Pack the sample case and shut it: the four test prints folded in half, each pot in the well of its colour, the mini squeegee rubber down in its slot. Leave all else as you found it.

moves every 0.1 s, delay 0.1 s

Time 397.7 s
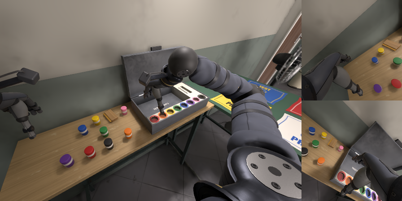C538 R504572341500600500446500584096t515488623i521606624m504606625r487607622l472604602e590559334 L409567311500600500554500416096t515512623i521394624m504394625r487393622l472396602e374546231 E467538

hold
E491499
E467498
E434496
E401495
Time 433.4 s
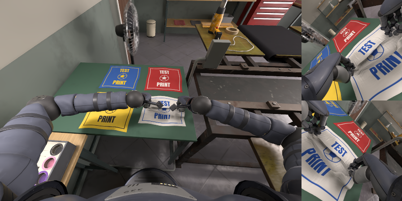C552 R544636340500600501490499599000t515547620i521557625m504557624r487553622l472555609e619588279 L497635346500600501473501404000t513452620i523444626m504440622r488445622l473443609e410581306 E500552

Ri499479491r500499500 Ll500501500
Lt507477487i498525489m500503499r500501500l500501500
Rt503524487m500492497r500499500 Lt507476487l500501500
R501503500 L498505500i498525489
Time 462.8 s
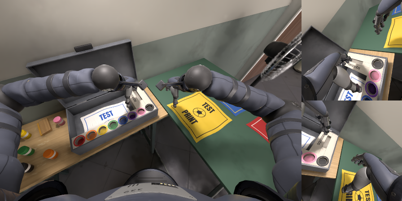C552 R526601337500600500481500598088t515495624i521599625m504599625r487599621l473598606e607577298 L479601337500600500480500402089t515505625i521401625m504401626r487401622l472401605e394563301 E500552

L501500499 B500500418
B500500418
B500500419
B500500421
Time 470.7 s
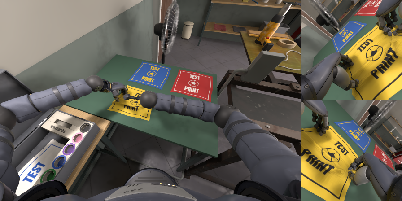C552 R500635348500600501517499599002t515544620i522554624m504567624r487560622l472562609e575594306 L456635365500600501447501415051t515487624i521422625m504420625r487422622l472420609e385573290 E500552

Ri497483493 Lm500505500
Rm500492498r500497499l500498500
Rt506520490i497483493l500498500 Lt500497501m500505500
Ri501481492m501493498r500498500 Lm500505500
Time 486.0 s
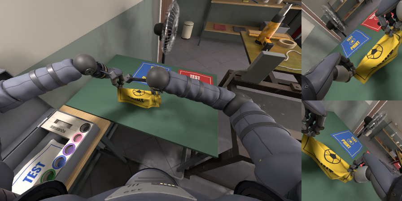C552 R507604345500600500508500600000t511549620i521552626m504562625r488551622l473553609e583580311 L461604357500600500456500410000t516456623i520443624m504448625r487449622l473447609e383561291 E500552

R515482494500494500500e519486498 L513482486500494500500
R515482494500494500500e522478499 L514482485500494501500
R516481494500494500500e523481497 L515481484500494500500
R517481493499494500500 L516481483500494500500
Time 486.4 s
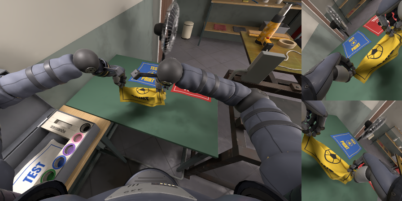C552 R513596343500600501498499600000t511549620i521551626m504562625r488551622l473553609e591573310 L467596351500600500464500407000t516456623i520443625m504448625r487449622l473447609e385558294 E500552

R517481493499494500500 L516480483500494500500
R517480494500493500500e521483493 L516480483500494500500
R517480493500493500500e524477492 L515480483500494500500
R516482493500494500500e519481492 L514482484499494500500
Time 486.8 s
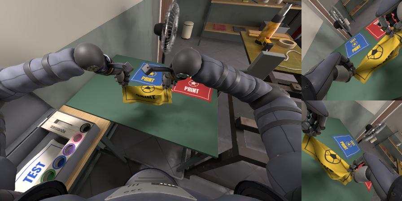C552 R521588340500600500489500599000t511549620i521551626m504562625r488551622l473553609e601566307 L474588343500600500473501404000t516456623i520443625m504448624r487449622l473447609e390554299 E500552

R513485495500495500500e514489493 L512485487499495501500
R509488497 L509489490500496501500
R507491498500498500500 L506492493
R503496498 L503496496500499500500
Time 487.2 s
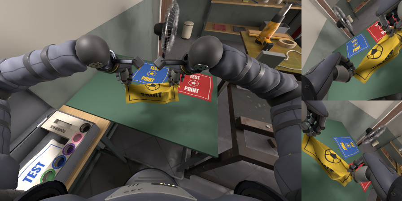C552 R525581338500600501483499598000t511549620i521551626m504563625r488551622l473553609e605562304 L478581338499600500480500402000t516456623i520443625m504448624r487449622l473447609e394550303 E500552

hold
R500500500 L500500500
hold
hold
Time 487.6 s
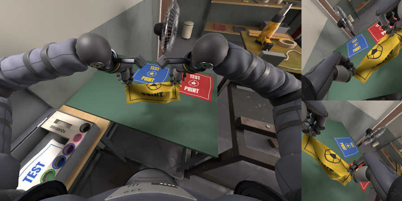C552 R526581337500600501482499598000t511549620i521551626m504563625r488551622l473553609e606562304 L479581338499600500480500402000t516456623i520443625m504448624r487449622l473447609e395550303 E500552

hold
hold
B500500501
B500500506
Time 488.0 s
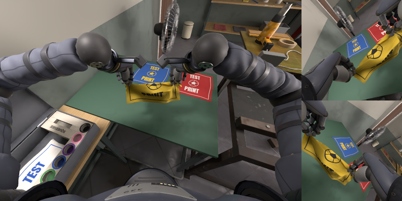C552 R526581337500600500482500598000t511549620i521551626m504563625r488551622l473553609e606562304 L479581338499600500480500402000t516456623i520443625m504448624r487449622l473447609e395550303 E500552

B500500516
B500500527
R498500500 B500500536
B500500544
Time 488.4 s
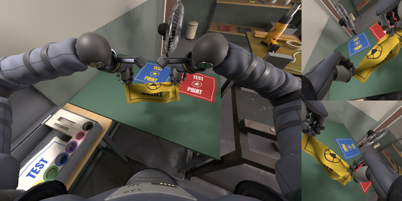C552 R526581337500600500482500598000t511549620i521551626m504563625r488551622l473553609e605562304 L478581338499600500480500402000t516456623i520443625m504448624r487449622l473447609e395550303 E500552

B500500552
R499500499500499500500 L499500499 B500500559
B500500565
R499499500 B500500570
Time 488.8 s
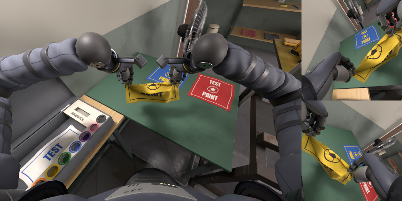C552 R526581337500600500481500598000t511550620i521551625m504563625r488551622l473553609e603562307 L478581338499600500480500402000t516455623i520443625m504448624r487449622l473447609e392550300 E500552

L499500500 B500500575
B500500579
B500500581
B500500581
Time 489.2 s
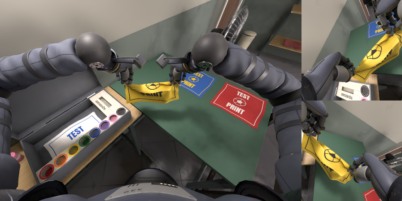C552 R526581338500600500481500598000t510550620i521550625m504563625r488551622l473553609e603562307 L478581338499600500480500402000t516455623i520443625m504448624r487449622l473447609e392550299 E500552

L500499499 B500500581
R500500499 L500499499500499500500 B500500581
B500500578
B500500574
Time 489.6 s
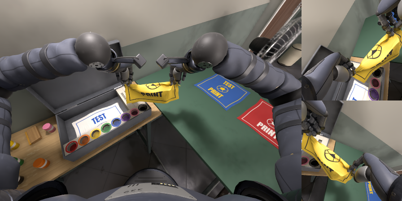C552 R526581337500600500481500598000t510550620i521549625m504563625r488551622l473553609e603562307 L478581338500600500481500402000t516455623i520443625m504448624r487449622l473447609e392550300 E500552

B500500569
B500500564
B500500558
L501500500 B500500550
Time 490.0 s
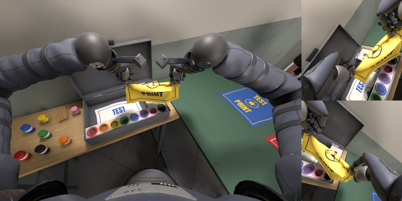C552 R526581337500600500481500598000t510551620i521549625m504564626r488551622l473553609e606562304 L478581338500600500481500402000t516455623i520442625m504449624r487449622l473447609e395550303 E500552

B500500542
B500500533
R502500500 B500500524
L501500500500501500500 B500500514
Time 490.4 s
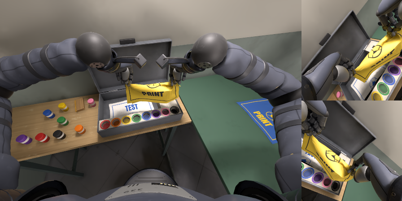C552 R526581337500600500481500598000t510551619i521548625m504564626r488551622l473553609e606562304 L478581338500600500481500402000t516455623i520442625m504449624r487449622l473447609e395550303 E500552

R502500499 L502500500 B500500506
hold
hold
hold
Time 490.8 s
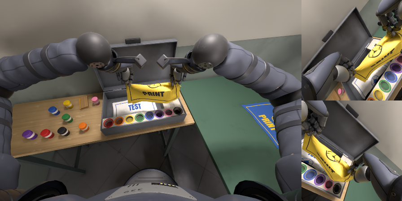C552 R526581337500600500481500598000t510551619i521548624m504564626r488551622l473553609e606562304 L479581338500600500480500402000t516455623i520442625m504449624r487449622l473447609e395550303 E500552

hold
hold
hold
hold
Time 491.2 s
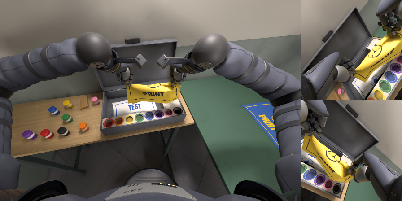C552 R526581337500600500481500598000t510551619i521548624m504564626r488551622l473553609e606562304 L479581338500600500480500402000t516455623i520442625m504449624r487449622l473447609e395550303 E500552

hold
hold
hold
R496500500500499500500 L496500498500499500500
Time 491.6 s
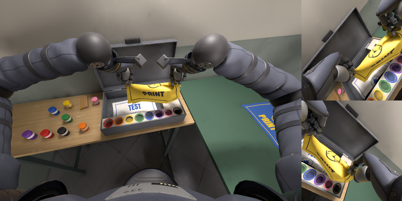C552 R526581337500600500481500598000t510551619i521548624m504564626r488551622l473553609e606562304 L479581338500600500480500402000t516455623i520442625m504449624r487449622l473447609e395550303 E500552

R492500500500498500500 L492500496500498500500
R487499500500497500500 L488500495500497500500
R483499499500496500500 L484499493500496500500
R478499499500495500500 L479499491500494500500
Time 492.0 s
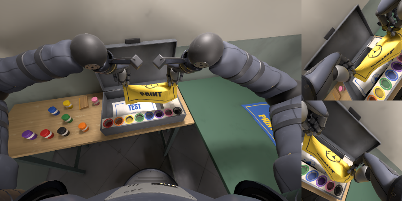C552 R521581337500600500477500597000t510551619i521547624m504564626r488551622l473553609e602562306 L474581336500600500484500401000t516455623i520442625m504449624r487449622l473447609e391551300 E500552

R475499500500494500500 L476499489500493500500i500517492
R474499500500493500500 L475500489500493500500
R473500500500493500500 L474500489500493500500
R474504500500493500500 L476504489499493500500
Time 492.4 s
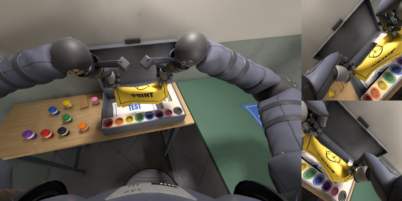C552 R512580337500600500469500595000t509551619i521546624m504564626r488551622l473553609e596562310 L465581332500600500493500400000t517454622i523442625m504449624r487449622l473447609e386551295 E500552

R477509499499494500500 L478509490499493500500
R485516499499496500500 L485516492499496500500i497518493
R492522499498499500500 L492522495498499500500
R497525499498500500500 L497524498497500500500
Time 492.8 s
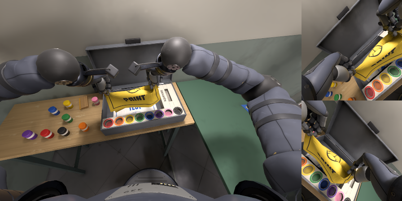C552 R503585337501600499462501592000t509552619i521545623m504565626r488551622l473553609e589564313 L457586328500600499501499400000t517454622i522442625m504449624r487449622l473447609e379553287 E500552

R500525500498500500500 L499524500
R501524501498500500500 L500524501498500500500e498507497
R500522503498500500500 L500523503498500499500
R498519508497500500500e500506498 L498519509497500499500
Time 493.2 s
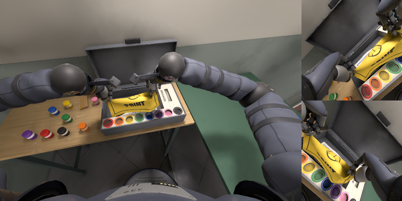C552 R503597337501600495462505592000t509552619i521545623m504565626r488551622l473553609e589572311 L456597328501600495501495400000t517454622i521442625m504449624r487449622l473447609e377557284 E500552

R497516513496500499500 L497516513496500499500
R497513517496500499500 L497513517496500499500
R497511518496500499500 L496511518496500499500
R497510517497500499500 L496510517497500499500
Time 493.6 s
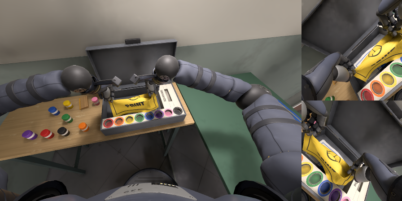C552 R501603344502599489462511592000t509552619i521545623m504565626r488551622l473553609e587573311 L455604334502599489501489401000t517454622i521442625m504449624r487449622l473447609e378560285 E500552

R497511516497500500500 L497511516497500500500i499518492
R496513515497500500500 L497513515497500500500
R497514514497500499500 L497514514497500499500
R497515513497500499500 L498515513497500499500
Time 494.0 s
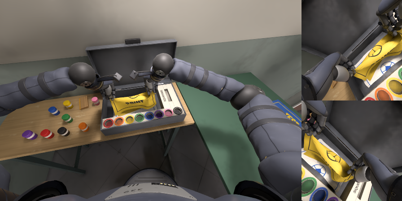C552 R500609350504599484462516591000t509552619i521545623m504565626r488551622l473553609e583575312 L453609341503599484501484401000t517454622i521442625m504449624r487449622l473447609e380562286 E500552

R498515512497500500500 L498515512497500499500
R498516512497500500500 L498515512497500499500
R498516511498500500500 L497516511
R498517510498500499500 L498517510498500500500
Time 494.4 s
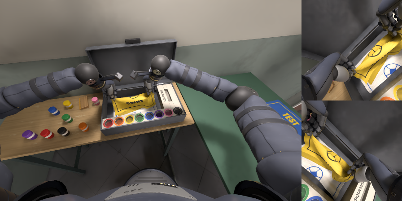C552 R499616355504598479462521590000t509552619i521545623m504565626r488551622l473553609e580577313 L452616346504598479500479402000t517454622i521442625m504449624r487449622l473447609e381565288 E500552

R499517508498500499500 L498517508498500500500
R499517507498500500500 L498517507498500500500
R498516507498500500500 L498516507498499500500
R499513506 L499513506e503502503
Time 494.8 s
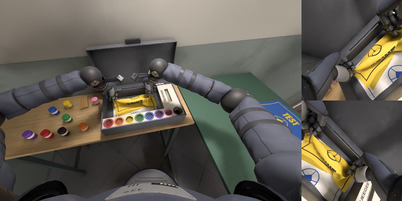C552 R498623358505597476462524589000t509552619i521545623m504565626r488551622l473553609e578579312 L452622349504597476500476403000t517454622i521442625m504449624r487449622l473447609e383567289 E500552

R499511505 L499511505499500499500
R500512506498500499500 L499509505
R500513507 L499508505
R499508508 L498506505
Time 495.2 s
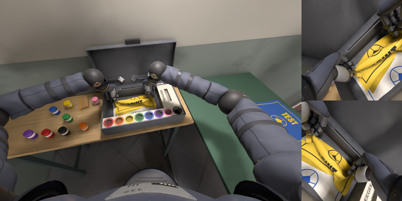C552 R498627360505597476462524589000t509551619i520544623m504564627r488550622l473553609e576581313 L451627351505597475500475403000t517454622i521442625m504449624r487449622l473447609e384569291 E500552

Rt510522488m500488494l500499500
hold
hold
R501501505 L500501502
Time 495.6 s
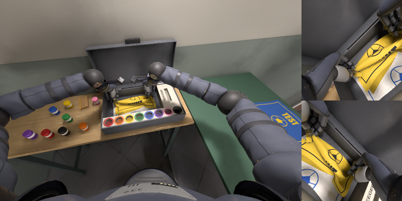C552 R497627360505597476462524589000t509551619i520544623m504564627r488550622l473552609e576581313 L451627351505597475500475403000t517454622i521442625m504449624r487449622l473447609e384569291 E500552

Rr500499500
L500501502
L500501503
R501501503499501500500
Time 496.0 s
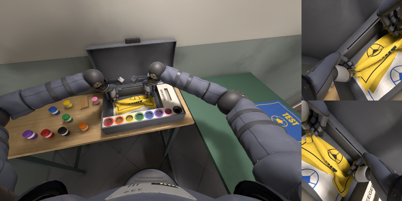C552 R498627360505597476462525589000t509552619i520543623m504564627r488550622l473552609e576581313 L451627352505597475501475403000t517454622i521442625m504449624r487449622l473447609e384569290 E500552

hold
hold
hold
hold
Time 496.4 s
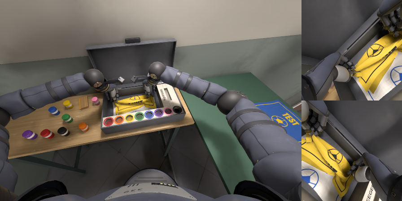C552 R498627360505597475462525589000t509552619i520543622m504565627r488550622l473552609e576581312 L451627352505597475500475403000t517454622i521442625m504449624r487449622l473447609e384569290 E500552

hold
hold
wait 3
R501500501501500500500 L500500500501500500500
R501500501502500501500 L500500500502500501500
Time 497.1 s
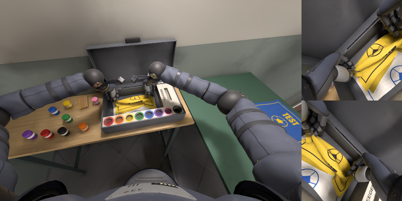C552 R498627361505597476462524589000t509552619i520542622m503565627r488550622l473552609e576581312 L451627352505597476500476403000t517454622i521442625m504449624r487449622l473447609e384569290 E500552

R501500501504500501500e506498500 L500501500504500501500
R500500501506500501500 L500501501506500501500
R500500501508500502500 L500501501508500502500
R500501501509500502500 L500501501509500502500
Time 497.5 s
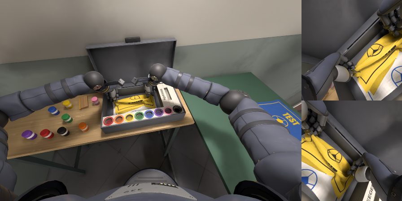C552 R498627361504598482462518591000t509552619i520542622m503565627r488550622l473552609e578580312 L451627352504598482501482402000t517454622i521442625m504449624r487449622l473447609e383569289 E500552

R500501501509500502500 L500502500509500502500
R499501501509500502500 L500502501509500502500
R500501501510500502500 L500501501510500502500
R500502501510500502500 L499501501510500502500
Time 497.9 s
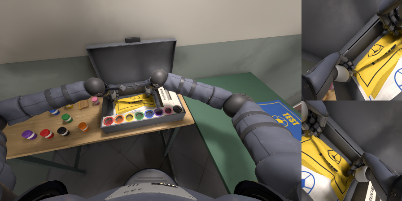C552 R497628362501600496462504592000t509552619i520542622m503565627r488550622l473552609e581583310 L451628353501600496501496400000t517454622i521442625m504449624r487449622l473447609e382570287 E500552

R500502501508500502500 L499502500508500502500
R500501501506500501500 L500501500506500501500
R500501501505500501500 L500501501505500501500
R500501500504500501500 L500501501504500501500
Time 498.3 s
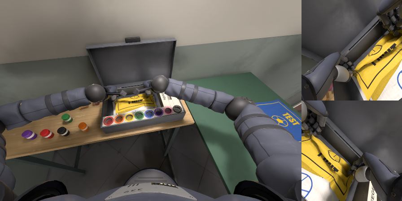C552 R497628363498600509462491592000t509552619i520542622m503565627r488550622l473552609e584586308 L451628354498600508501508400000t517454622i521442625m504449624r487449622l473447609e381572285 E500552

hold
Rt510518490i499490495
Rt509511495i499494498m501489496
Rt508503499i500499500m501492497
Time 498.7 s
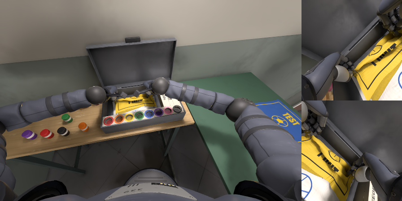C552 R497628363498599510462490592000t508552619i520542622m504565627r488550622l473552609e584586307 L451629354498599510501510401000t517454622i521442625m504449624r487449622l473447609e381573285 E500552

Rt508504499i500498499
hold
L500499499
hold
hold
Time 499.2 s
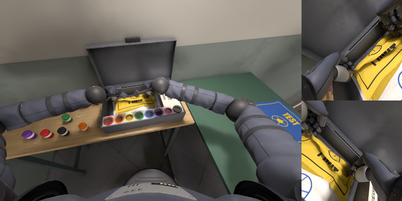C552 R497628363498599510462490592000t508552619i520542622m504565627r488550622l473552609e584586307 L451628354498599510501510401000t517454622i521442625m504449624r487449622l473447609e381573285 E500552

hold
Rt508502500i501500500r500501500l500501500 Lt502475486i499516493m500506497r500499500
Rt507493502i501508502m500494497r500506500l499506501 Lt500490495i499508497m500498499r500494500l499495500
R500500500t506483504i501517503m500497498r500510500l499511500 L500500499t498509501i499499500m500490501r500492500l500492500
Rt505479505i501520503m500498498r500508500l500509500 Lt498515502i499495500m500488501r501492499l499490500
Rt508477506i501523504r500509500l500506500 Lt498517503m500488502r500492500l500493500
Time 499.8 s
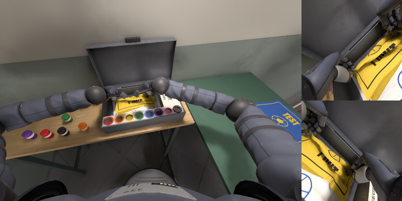C552 R497628363498599510462490592000t508548619i520546622m504564626r488557622l472559609e584586307 L451628354498599510501510401000t516457622i521441625m504444624r487443621l472441609e381573285 E500552

Rt510481504i500518502r500506500l501505500 Lt499511502m500494501l500495500
Rt503495501i500505501 Lt500504500m500499500
Rt500501500i500499500
Rt498505499i500499500r500498500l500498500 Lt500499500
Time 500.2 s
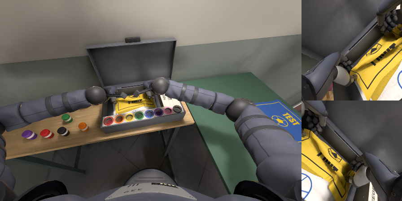C552 R497628363498599510462490592021t516528625i521566626m504563625r488564622l473565609e584586307 L451628354498599510501510401019t515470624i521437625m504436625r487437621l472435609e381573284 E500552

Rt499510498i500498499m500498500r500496500l500496500
Rt500513497i500496499m500497499r500496500 Lt500499500r500502500l500502500
Rt501511497 Lt501494499i500502500m500502500r500505500l500505500
Rl500499500 Lt501490497i500505499m500503499
